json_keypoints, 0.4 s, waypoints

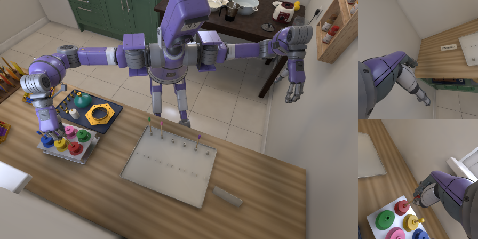R 437 -518 223, 0 0 -100, 99 10 0, 5, tips 16 36 125, 24 55 126, 7 57 125, -10 41 62. L 413 440 354, 0 0 -100, -100 0 0, 96, tips 15 12 123, 21 -106 124, 4 -106 125, -13 -107 122. Base. Camera 904 -128 944, -55 13 -83, 15 99 5
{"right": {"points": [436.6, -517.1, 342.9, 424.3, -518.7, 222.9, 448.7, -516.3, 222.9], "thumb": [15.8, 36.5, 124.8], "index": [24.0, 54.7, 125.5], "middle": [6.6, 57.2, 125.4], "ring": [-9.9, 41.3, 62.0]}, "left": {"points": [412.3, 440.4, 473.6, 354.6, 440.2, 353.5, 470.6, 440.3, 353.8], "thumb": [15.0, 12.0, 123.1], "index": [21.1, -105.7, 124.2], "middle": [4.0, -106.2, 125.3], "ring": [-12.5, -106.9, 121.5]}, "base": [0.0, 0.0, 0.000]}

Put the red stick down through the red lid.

{"right": {"points": [438.4, -517.5, 300.2, 428.4, -518.9, 180.2, 448.3, -516.9, 180.2], "thumb": [16.2, 39.5, 124.1], "index": [23.9, 53.9, 125.1], "middle": [6.4, 55.8, 124.9], "ring": [-9.9, 41.4, 61.9]}, "left": {"points": [412.3, 440.4, 473.6, 354.5, 440.3, 353.5, 470.5, 440.3, 353.8]}, "base": [0.1, 0.2, 0.000]}
